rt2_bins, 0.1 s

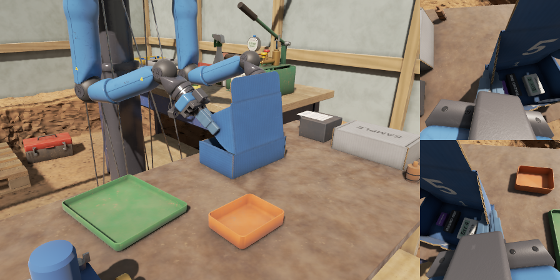R 515 -111 143, 75 14 -64, 23 -97 5, 6. L 551 142 143, 69 -34 -64, -48 -88 -6, 6. Base. Camera 1081 -767 440, -62 70 -36, 75 66 0

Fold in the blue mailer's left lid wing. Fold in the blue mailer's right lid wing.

0 126 131 126 132 122 109 254 124 123 126 123 123 150 255 128 128 128
